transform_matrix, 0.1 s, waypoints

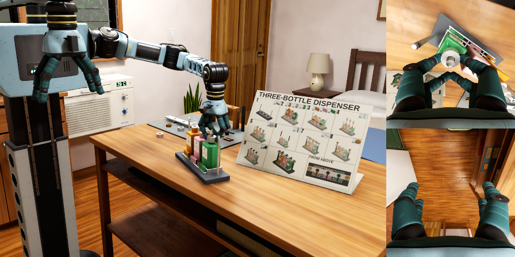R 556 -125 383, 0 0 -100, 0 100 0, 112, tips 19 -66 131, 19 66 131, -19 66 131, -19 -66 131. L 498 402 143, 1 0 -100, -97 -23 -1, 24, tips 18 20 130, 19 -20 131, -19 -5 125, -19 5 125. Base. Camera 1315 -444 548, -70 64 -31, 67 74 1
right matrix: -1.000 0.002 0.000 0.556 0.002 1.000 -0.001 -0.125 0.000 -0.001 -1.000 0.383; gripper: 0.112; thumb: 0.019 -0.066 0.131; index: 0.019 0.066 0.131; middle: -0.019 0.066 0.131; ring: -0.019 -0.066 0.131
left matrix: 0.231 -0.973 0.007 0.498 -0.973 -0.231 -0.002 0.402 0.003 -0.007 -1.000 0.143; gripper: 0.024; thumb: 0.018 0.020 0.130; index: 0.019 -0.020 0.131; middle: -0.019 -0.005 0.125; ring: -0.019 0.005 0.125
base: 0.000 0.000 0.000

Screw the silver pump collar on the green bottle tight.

right matrix: -1.000 0.002 0.001 0.555 0.002 1.000 0.000 -0.126 -0.001 0.000 -1.000 0.383
left matrix: -0.028 -1.000 0.004 0.503 -1.000 0.028 0.004 0.402 -0.004 -0.004 -1.000 0.143; gripper: 0.009; thumb: 0.018 -0.007 0.116; index: 0.019 0.021 0.103; middle: -0.019 0.018 0.109; ring: -0.019 -0.017 0.109
